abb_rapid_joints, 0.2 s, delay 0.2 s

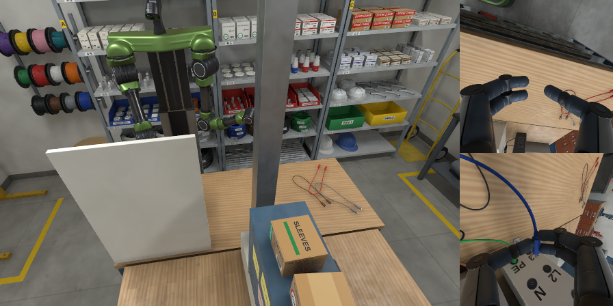R joints -18 33 78 1 -101 -74, 651 58 191, 8 69 -72, -13 72 68, 5, tips 0 -12 127, 12 10 130, -12 10 130. L joints 50 -10 130 -22 -84 -131, 304 519 152, 22 4 -97, -17 99 0, 22, tips 0 20 130, 12 -19 131, -12 -19 130. Torso joints 748. Base. Camera 1506 174 1113, -78 9 -63, 14 99 -3
T_ROB_R: MoveAbsJ [-17.9,32.8,77.9,0.9,-101.4,-74.3], vmax, fine, tool0;
T_ROB_R: g_MoveTo 4.9;
T_ROB_R: Set_thumb [0.0,-11.9,127.2];
T_ROB_R: Set_index [11.5,9.9,129.9];
T_ROB_R: Set_middle [-11.5,10.3,130.4];
T_ROB_L: MoveAbsJ [50.1,-10.4,129.9,-22.2,-83.6,-130.5], vmax, fine, tool0;
T_ROB_L: g_MoveTo 21.6;
T_ROB_L: Set_thumb [0.0,19.7,129.6];
T_ROB_L: Set_index [11.5,-18.8,130.8];
T_ROB_L: Set_middle [-11.5,-19.1,130.3];
Set_torso [748.1];
Set_base [0.0,0.0,0.0];

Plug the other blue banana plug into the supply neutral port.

T_ROB_R: MoveAbsJ [-15.9,39.7,65.6,2.4,-97.1,-73.6], vmax, fine, tool0;
T_ROB_R: g_MoveTo 0.0;
T_ROB_R: Set_thumb [0.0,-5.8,124.1];
T_ROB_R: Set_index [11.5,4.9,126.9];
T_ROB_R: Set_middle [-11.5,2.7,126.7];
T_ROB_L: MoveAbsJ [50.1,-10.5,130.0,-22.2,-83.5,-130.5], vmax, fine, tool0;
T_ROB_L: Set_thumb [0.0,19.5,129.5];
T_ROB_L: Set_index [11.5,-19.5,130.3];
T_ROB_L: Set_middle [-11.5,-19.8,130.2];
Set_base [-0.1,-0.1,0.0];
